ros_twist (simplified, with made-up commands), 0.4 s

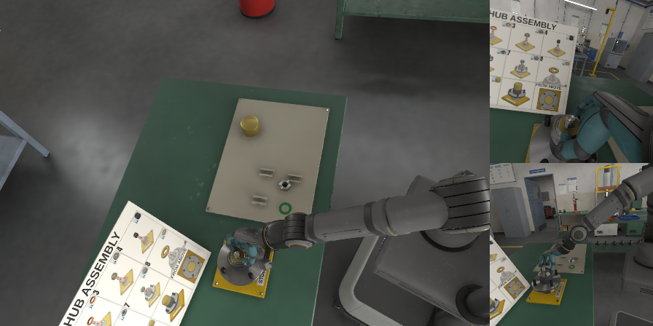R 465 352 101, 11 54 -84, 98 -20 0, 17, tips 14 18 91, 14 59 91, 5 38 55. Base. Camera 201 484 1059, 35 -33 -88, -84 -52 -14

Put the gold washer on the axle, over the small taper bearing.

twist: {linear: {x: 0.000, y: 0.000, z: 0.000}, angular: {x: 0.00, y: 0.00, z: 0.00}}
gripper: {position: 0.018}
thumb: {thumb_x: 0.001, thumb_y: -0.014, thumb_z: 0.003}
index: {index_x: -0.001, index_y: 0.010, index_z: 0.002}
middle: {middle_x: 0.000, middle_y: 0.000, middle_z: 0.000}
cmd_vel: {linear: {x: 0.000, y: 0.000}, angular: {z: 0.000}}
